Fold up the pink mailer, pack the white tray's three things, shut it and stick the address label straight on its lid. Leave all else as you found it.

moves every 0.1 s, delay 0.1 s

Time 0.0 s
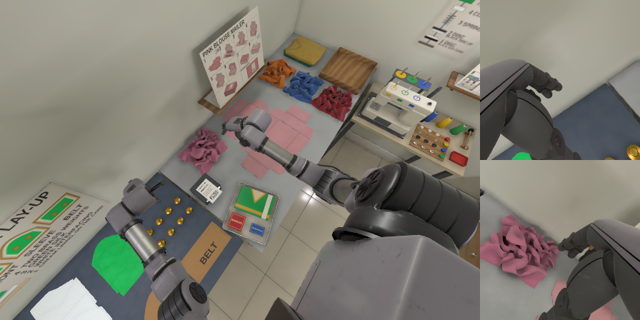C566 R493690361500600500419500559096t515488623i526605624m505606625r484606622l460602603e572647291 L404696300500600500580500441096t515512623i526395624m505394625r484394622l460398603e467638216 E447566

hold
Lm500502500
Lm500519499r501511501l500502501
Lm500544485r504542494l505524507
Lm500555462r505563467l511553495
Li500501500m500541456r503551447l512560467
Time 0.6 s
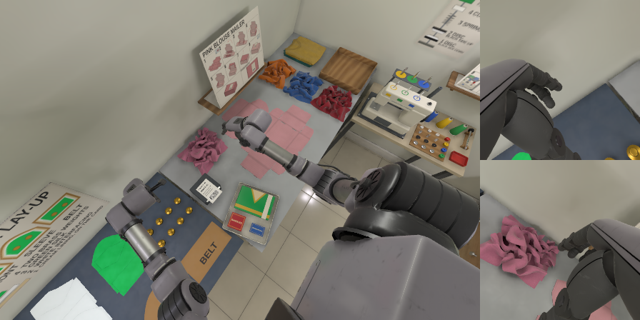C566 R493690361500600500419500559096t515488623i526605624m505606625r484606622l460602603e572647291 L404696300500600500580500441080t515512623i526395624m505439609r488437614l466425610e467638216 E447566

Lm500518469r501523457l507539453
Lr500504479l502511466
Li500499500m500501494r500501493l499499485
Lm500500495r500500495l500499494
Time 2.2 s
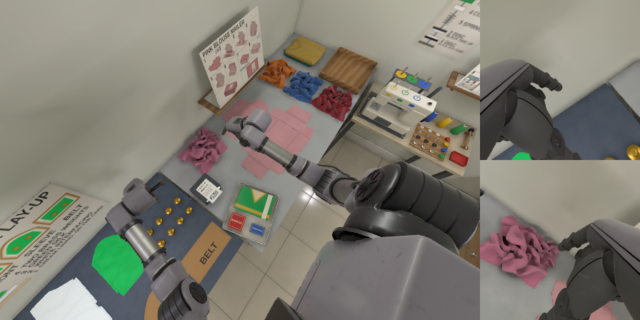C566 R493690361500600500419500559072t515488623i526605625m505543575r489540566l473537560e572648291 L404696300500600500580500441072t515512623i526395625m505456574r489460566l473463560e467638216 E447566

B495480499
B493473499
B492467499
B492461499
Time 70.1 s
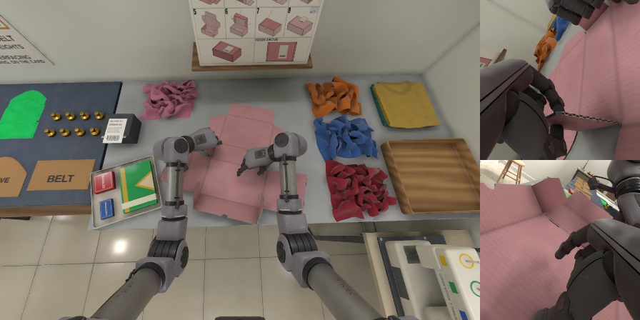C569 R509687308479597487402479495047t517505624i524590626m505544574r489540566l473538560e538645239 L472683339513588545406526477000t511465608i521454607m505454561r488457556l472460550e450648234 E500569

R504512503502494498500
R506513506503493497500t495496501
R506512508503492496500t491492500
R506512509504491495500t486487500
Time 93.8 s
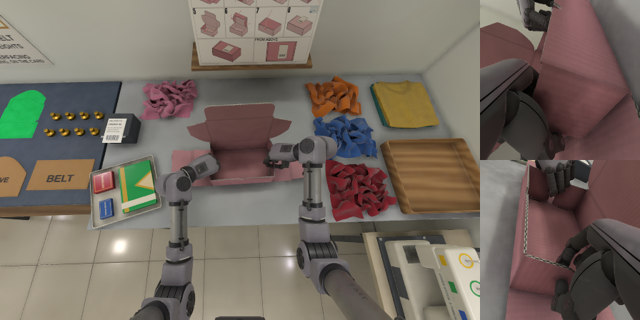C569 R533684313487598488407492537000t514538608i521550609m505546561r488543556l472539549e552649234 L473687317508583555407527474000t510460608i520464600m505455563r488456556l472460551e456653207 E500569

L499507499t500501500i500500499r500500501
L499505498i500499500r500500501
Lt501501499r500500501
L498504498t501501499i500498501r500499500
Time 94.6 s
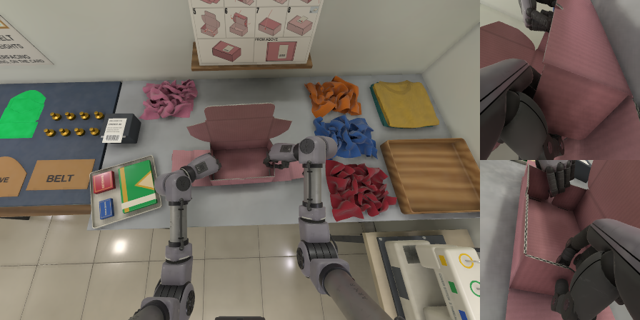C569 R533684313487598488407492537000t514538608i521550609m505546561r488543556l472539549e552649234 L473687317509584554408527473000t509466608i521457603m505455563r488456557l472461552e456653208 E500569

L498492502t507515500i502480505m500501511r500503507l500501505
L499495502t508516498i502484502m500499509l500501504
Lt508515498i501488501m500498510r500500502l500501503
Lt506511497m500498509
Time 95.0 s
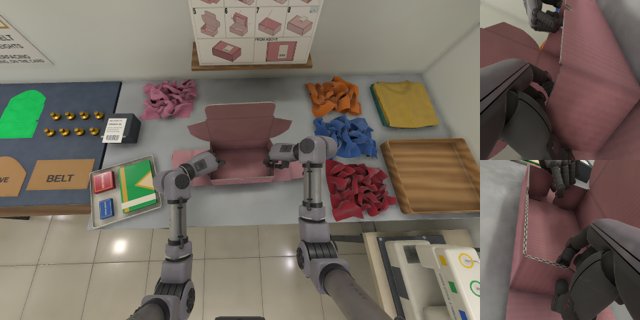C569 R533684313487598487407492537000t514538608i521550609m505546561r488543556l472539549e553649234 L473684318509584554408527473025t516485608i523432609m505457572r489460565l473462558e456653209 E500569

Lt504507497l500500501
Lt502503496
Lt502501496i500499500
L499499499t501505501i500495500
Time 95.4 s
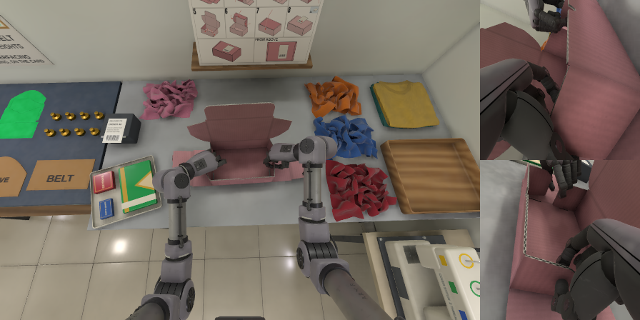C569 R532684313487598487407492537000t514538608i521550609m505546561r488543556l472539549e553649234 L473683318510584554408528474033t518490610i523427609m505456576r489460566l473462559e456653209 E500569

R498511494493500500500 L499486501t501506504i500493503m500499504
R498510494492500500500 L497473503t500504503i500496501
R497509493491499500500 L491468502t499504507i500495504m500501498
R497509493491499500500 L484470497498501500500t497498505i500497503m500501495
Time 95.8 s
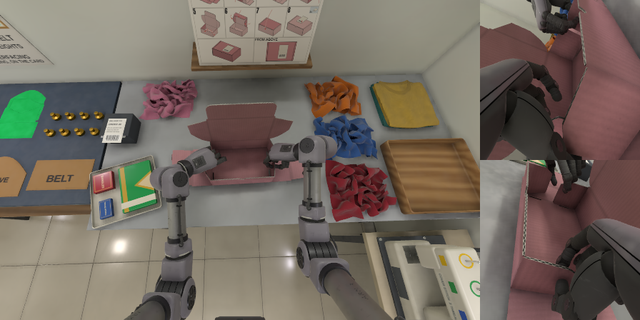C569 R533683312487598485408494538000t513538608i521550609m505546561r488543556l472539549e552648235 L472675319509584554408527473041t518495613i524422611m505455580r489460566l473462559e456652212 E500569

R497508492491499501500 L475477493492505501500t497501509i500495507m500501495
R497508492491499501500 L469483490487509501500t498502508i501493511
L464487488485511501500t499508505i501490510
L462490486484512501500t500509502i501490506
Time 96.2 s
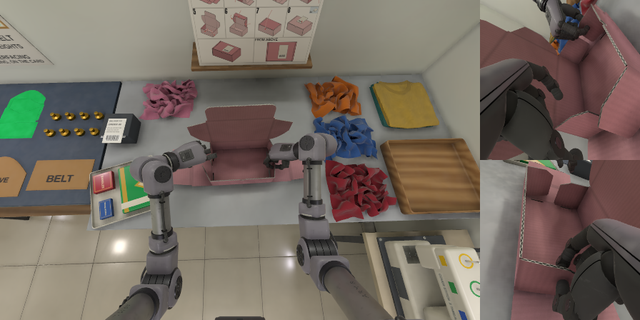C569 R533683311487597479407496538000t512538608i521549609m505546561r488543556l472539549e552648236 L462666316512590542405523478048t515498623i524413622m505456575r489460566l473462559e436652219 E500569

L462492486484512500500t500509501i501491502
L463492486485511500500t500509499i501494501
L462492486484511501500t500507499i501491499
L466493488486510501500
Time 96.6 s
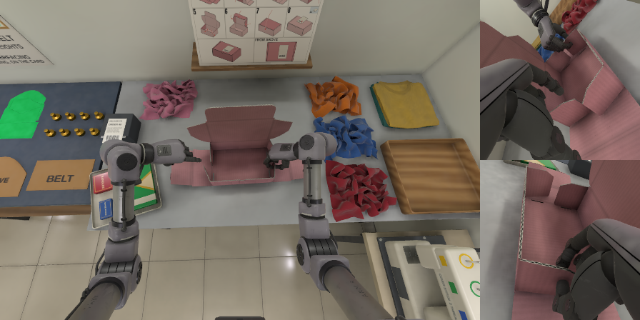C569 R533683311487597479407496538000t512538608i521549609m505546561r488543556l472539549e552648236 L447662310516597519402518490065t515509624i525401626m505456575r489460566l473462559e412645226 E500569

L480496493492506500500
hold
hold
hold
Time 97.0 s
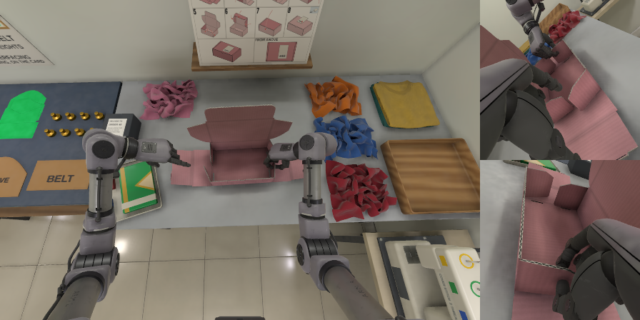C569 R533683311487597479407496538000t512538608i521549609m505546561r488543556l472539549e552648236 L440661307517598508402517495071t515512623i526395625m505456575r489460566l473462559e407641229 E500569

hold
hold
L498501498
L498500499
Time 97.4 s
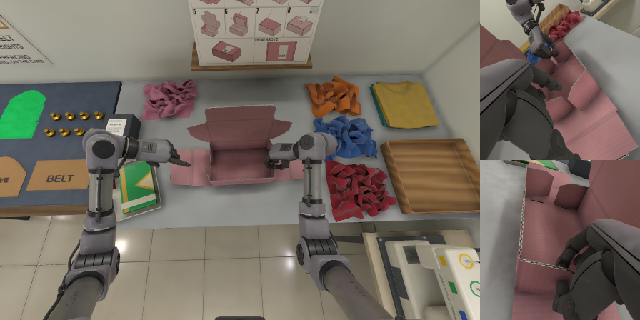C569 R533683311487597479407496538000t512538608i521549609m505546561r488543556l472539549e552648236 L440661308517598508402517495071t515512623i526395625m505456575r489460566l473462559e407641229 E500569

hold
hold
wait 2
Lm500500505r500500502
Lm500498522r500501516l501502507
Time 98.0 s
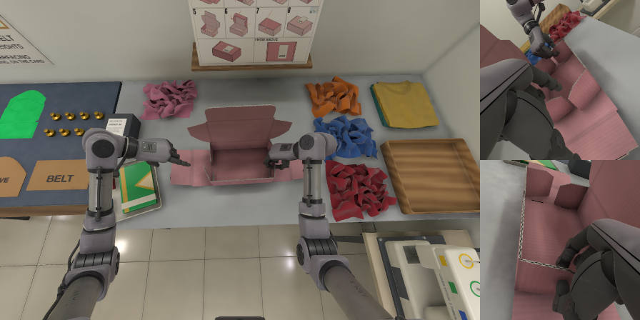C569 R533683311487597479407496538000t512538608i521549609m505546561r488543556l472539549e552648236 L440661308517598508402517495071t515512623i526395625m505456576r489460566l473462559e407641229 E500569

Li500499500m500475543r500487542l500498529
Lm500443543r497457553l495472547
Lm500441526r496442538l488440537
Lr496449514l487439513
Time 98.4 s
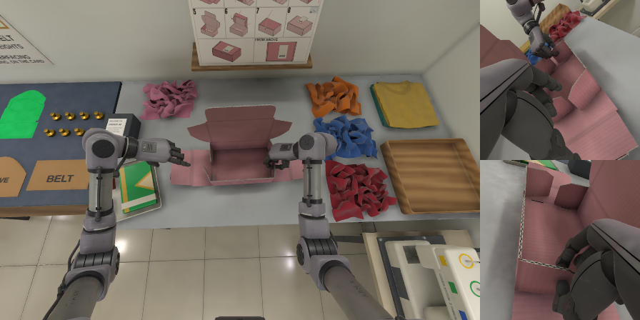C569 R533683311487597479407496538000t512538608i521549609m505546561r488543556l472539549e552648236 L440661308517598508402517495096t515513623i526396625m505408626r487424622l468436608e407641229 E500569

Lr498475501l492463496
Lr499487498l498489496
L499502498t500498501i500502501m500502500r500500499l500499500
L501507498498500501500t500495501i499505500m500505500
